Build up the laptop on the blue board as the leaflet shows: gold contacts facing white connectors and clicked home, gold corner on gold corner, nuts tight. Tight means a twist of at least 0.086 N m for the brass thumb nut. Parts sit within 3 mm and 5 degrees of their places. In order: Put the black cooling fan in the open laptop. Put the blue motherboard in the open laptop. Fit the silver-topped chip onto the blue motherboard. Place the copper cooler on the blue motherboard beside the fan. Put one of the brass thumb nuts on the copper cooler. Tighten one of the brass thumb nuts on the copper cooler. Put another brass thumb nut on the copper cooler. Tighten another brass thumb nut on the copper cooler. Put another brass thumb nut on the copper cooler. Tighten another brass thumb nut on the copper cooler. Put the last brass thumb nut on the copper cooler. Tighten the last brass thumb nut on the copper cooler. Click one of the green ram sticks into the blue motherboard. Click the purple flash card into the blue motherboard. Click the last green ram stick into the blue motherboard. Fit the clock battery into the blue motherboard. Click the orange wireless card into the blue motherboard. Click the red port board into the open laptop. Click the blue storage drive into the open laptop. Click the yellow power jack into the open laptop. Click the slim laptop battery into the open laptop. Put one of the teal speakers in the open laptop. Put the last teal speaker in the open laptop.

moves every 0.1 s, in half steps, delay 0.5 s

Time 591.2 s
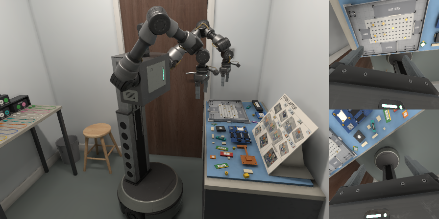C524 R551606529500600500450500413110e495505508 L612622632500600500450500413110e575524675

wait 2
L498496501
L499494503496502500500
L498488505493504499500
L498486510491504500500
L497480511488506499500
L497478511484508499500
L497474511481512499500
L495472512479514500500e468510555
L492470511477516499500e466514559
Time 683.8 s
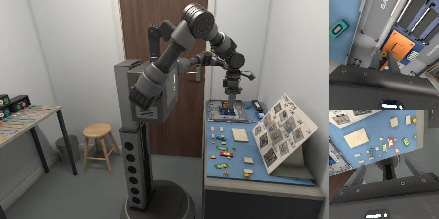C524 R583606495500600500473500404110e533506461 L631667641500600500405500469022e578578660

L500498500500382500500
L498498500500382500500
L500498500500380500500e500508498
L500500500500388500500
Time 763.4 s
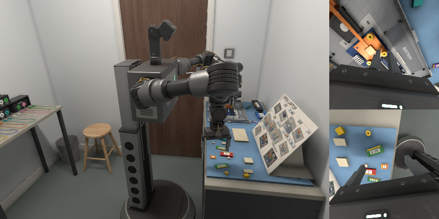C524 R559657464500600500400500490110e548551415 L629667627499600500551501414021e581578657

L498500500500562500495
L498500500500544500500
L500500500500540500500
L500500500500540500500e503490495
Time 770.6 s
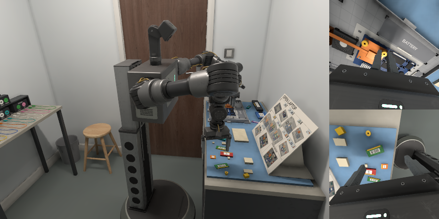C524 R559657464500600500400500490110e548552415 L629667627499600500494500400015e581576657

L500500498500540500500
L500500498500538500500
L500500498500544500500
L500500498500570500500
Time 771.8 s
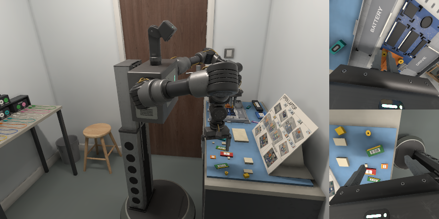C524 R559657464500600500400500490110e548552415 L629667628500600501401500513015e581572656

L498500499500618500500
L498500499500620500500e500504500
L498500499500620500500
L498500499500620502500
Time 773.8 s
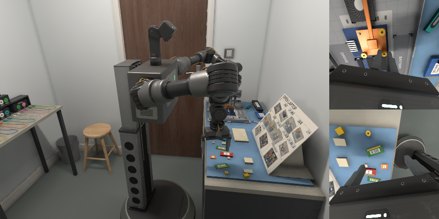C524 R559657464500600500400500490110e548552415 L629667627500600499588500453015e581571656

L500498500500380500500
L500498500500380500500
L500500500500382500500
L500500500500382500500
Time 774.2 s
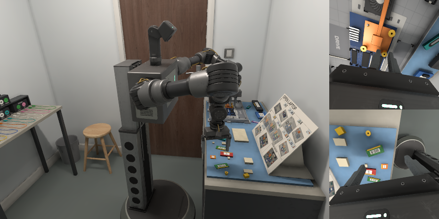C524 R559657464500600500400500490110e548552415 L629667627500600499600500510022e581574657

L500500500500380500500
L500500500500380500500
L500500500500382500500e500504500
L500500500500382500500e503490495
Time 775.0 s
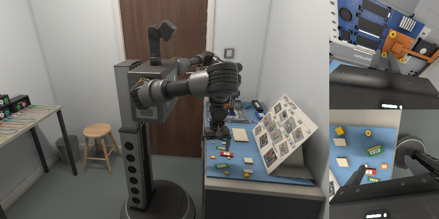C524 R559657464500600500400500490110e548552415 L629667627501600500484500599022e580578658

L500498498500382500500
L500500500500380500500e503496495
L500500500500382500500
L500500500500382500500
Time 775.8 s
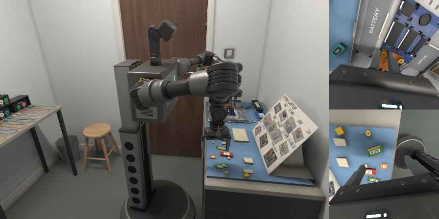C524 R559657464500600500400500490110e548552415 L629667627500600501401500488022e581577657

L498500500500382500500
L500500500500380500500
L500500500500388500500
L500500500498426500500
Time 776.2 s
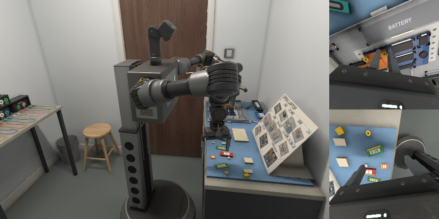C524 R559657464500600500400500490110e548552415 L629667627500600501440500420022e581577657

hold
L498500500500494500500
hold
hold
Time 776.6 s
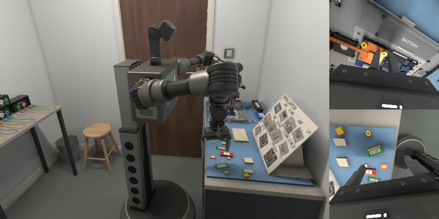C524 R559657464500600500400500490110e548552415 L629667627499600500527501404022e581579657

hold
L500498500500546500490e501488498
L500498500500592500500
L500498500500618500500
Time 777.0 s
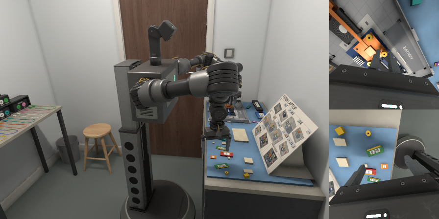C524 R559657464500600500400500490110e548552415 L628667627499600500549500413022e580580658

L500500500500618500500
L500500500500620500500e504486493
L500500500500618500495
L500500500500618500500
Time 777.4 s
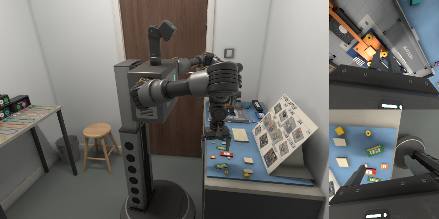C524 R559657464500600500400500490110e548552415 L629667627499600500531500405019e581578657

L500500498500618500500
L500500498500620500500e503486495
L500500498500614500500
L500500498500588500500
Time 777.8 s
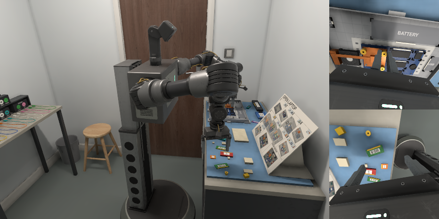C524 R559657464500600500400500490110e548552415 L629667627499600500462500408015e581577657

L500500498500560500500
L500500498500544500500
L500500498500540500500
L500500498500538500500
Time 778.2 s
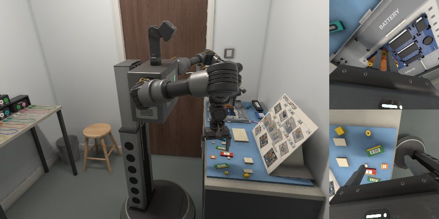C524 R559657464500600500400500490110e548551415 L629667628500600501403500474015e581574656

L500500498500544500500
L500500498498570500500e500488498
L500500498498598500500
L498500499500614500500e497498503
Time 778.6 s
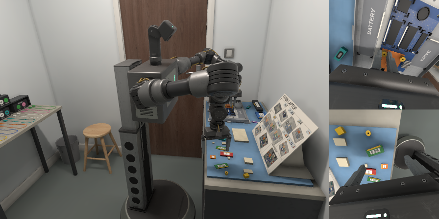C524 R559657464500600500400500490110e548552415 L629667628500600501401500516015e581573656

L498500499500616500500
L498500499500618500500
L498500499500618500500e497506505
L498500499500618500500
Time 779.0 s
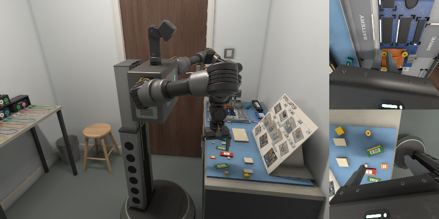C524 R559657464500600500400500490110e548552415 L629667628501600500415500553015e581571656

L498500499500618500500
L500500498500620500500e499502502
L500500498500618500500
L500500498500620502500
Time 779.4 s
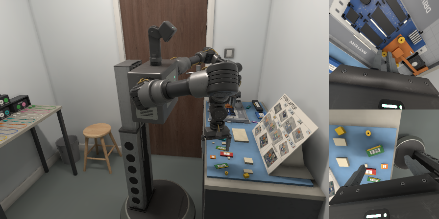C524 R559657464500600500400500490110e548552415 L629667627501600500480500598015e581572656

L500500500500468500500e500500500
hold
hold
hold
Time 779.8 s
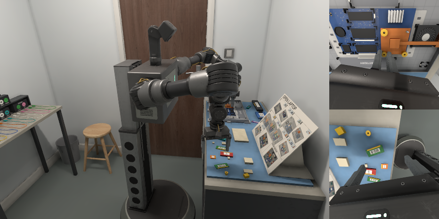C524 R559657464500600500400500490110e548552415 L629667627501600500557500582014e581572656

hold
L498500500500546500500
L498500500500592500500e499502502
L500500500500620500500
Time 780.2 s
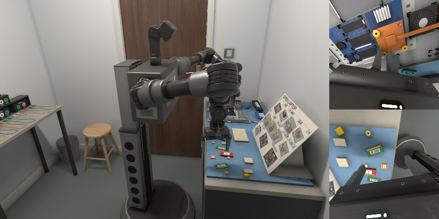C524 R559657464500600500400500490110e548552415 L629667627501600500555500584014e581572656

L500500498500614500500
L500500498500578500500
hold
hold
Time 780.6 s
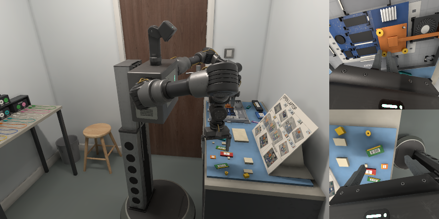C524 R559657464500600500400500490110e548552415 L629667627501600500568500573014e581572656

hold
L498500500500544500500e499508502
L498500500500580500500
L498500500500568500500
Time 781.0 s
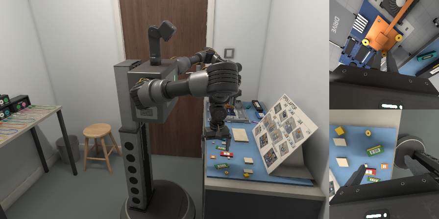C524 R559657464500600500400500490110e548552415 L629667627501600499598499518015e581572656

L498498500500530500500
hold
hold
R505504486500496500460 L500498498500500500517
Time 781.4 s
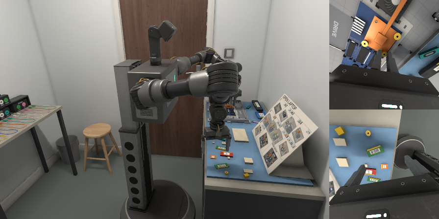C524 R559657464500600500400500490110e548552415 L629667627501600499600499500015e581572656

R512510472500490500460
R521518452500484500460
R530524437500478500460e474532453
R534528430500476500460e470544445 L500498500
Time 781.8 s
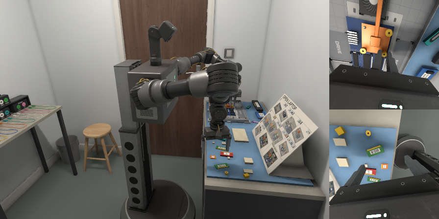C524 R559657464500600500400500490110e548552415 L629667627501600499598499479014e581572656

R533528430500476500464 L500494502
R526526446500480498500 L499484502
R518522463500486498500 L499478502
R508516482 L498480500
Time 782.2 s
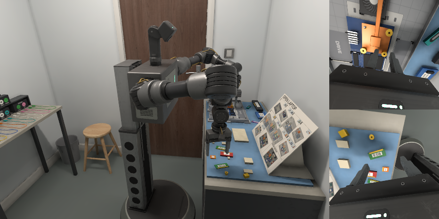C524 R562659458500600500402500482074e544555409 L629667627501600499598499479031e581572656

R504512493e498518492 L500488500
Re499514494 L500494500
R500502500500500500500
hold
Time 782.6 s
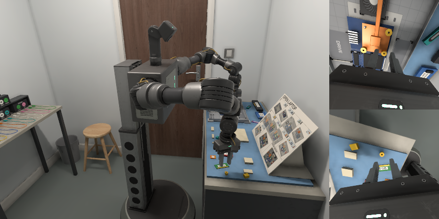C524 R568665445500600500405500467030e540562402 L629665627501600499598499479031e580571657

L500500500
hold
hold
hold
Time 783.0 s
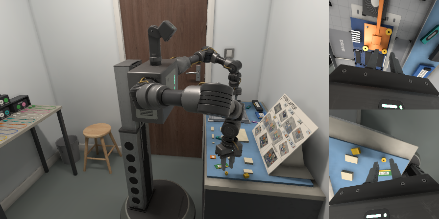C524 R569667444500600500406500466030e540564401 L629663627501600499598499479031e580570657

R501518504
R501534506
R499540504
R500530502
R500518502
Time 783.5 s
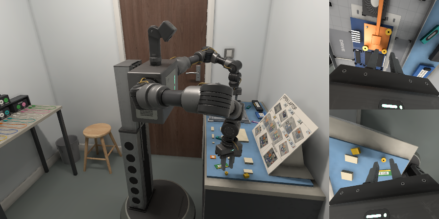C524 R568667444500600500406500466030e540564401 L629663627501600499598499479031e580570657

R500510500
hold
hold
hold
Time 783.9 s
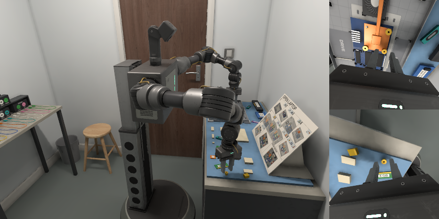C524 R569673445500600500406500466030e542569402 L629663627501600499598499479031e580570657

hold
hold
R500500500500500500482
hold
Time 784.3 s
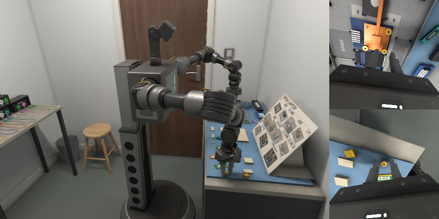C524 R569675445500600500406500466030e542570402 L629663627501600499598499479031e580570657

hold
hold
R500500500500500500497
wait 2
R498496500
R498490500
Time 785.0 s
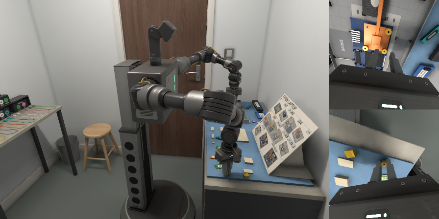C524 R569675445500600500406500466014e542570402 L629663627501600499598499479031e580570657

R500476500
R502460500
R511448495
R522444490500502500500
R543456481500504500500
R560472475500506500500
R562488475
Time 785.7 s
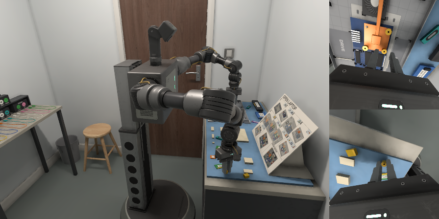C524 R569672445500600500406500466014e542569402 L629663627501600499598499479031e580570657

R554494479500504500500
R536498487
R521500493
hold
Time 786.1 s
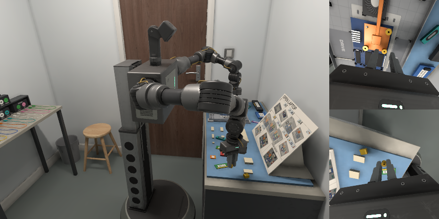C524 R576662441500600500405500468014e540562402 L629663627501600499598499479031e580570657

hold
hold
B500500502
B500500507
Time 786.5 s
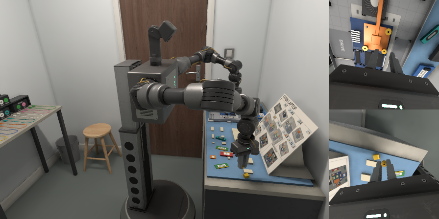C524 R584661439500600500405500470014e542562404 L629663627501600499598499479031e580570657

B500500515
B500500524
L498500502 B500500532
R502498502 B500500540
L498500502 B500500547
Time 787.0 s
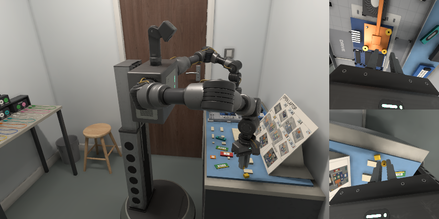C524 R585661439500600500405500469014e543562405 L628663628501600499598499480031e579570658

R500500502 L498500502 B500500554
B500500560
B500500566
R500498502 B500500572
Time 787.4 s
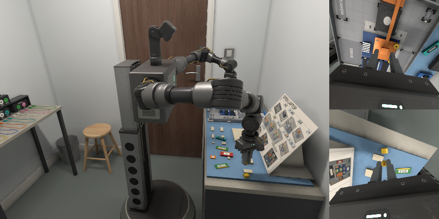C524 R593661448500600500408500461014e554562411 L620663641501600499599499488031e568570666

L498500502 B500500576
B500500580
B500500582
B500500585
